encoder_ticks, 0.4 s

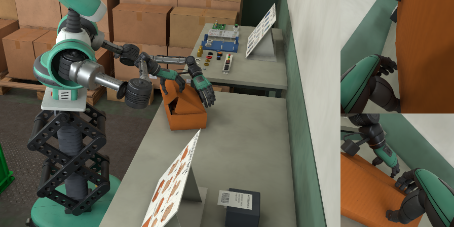R joints 83 36 -88 124 26 -90 88, 481 -31 164, 25 -1 -97, 97 -1 25, 56, tips 15 9 124, 21 81 125, 4 81 125, -12 77 121, -28 77 109. L joints 61 13 -44 52 84 -59 -77, 646 4 67, 28 -21 -94, -7 97 -24, 78, tips 15 0 124, 21 -93 126, 4 -94 125, -12 -94 122, -27 -95 107. Torso joints 248. Base. Camera 201 -1703 993, 14 86 -49, 99 -15 2
2988,2455,1049,3456,2341,1028,3046,56,15,9,124,21,81,125,4,81,125,-12,77,121,-28,77,109,2744,2192,1546,2640,3009,1380,1166,78,15,0,124,21,-93,126,4,-94,125,-12,-94,122,-27,-95,107,248,0,0,2048

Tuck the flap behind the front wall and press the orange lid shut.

2987,2438,1041,3360,2370,1100,3012,43,15,13,124,21,82,125,4,80,125,-12,78,121,-28,77,109,2744,2192,1547,2636,3009,1380,1165,78,15,0,124,21,-93,126,4,-94,125,-12,-94,122,-28,-94,107,249,0,0,2048
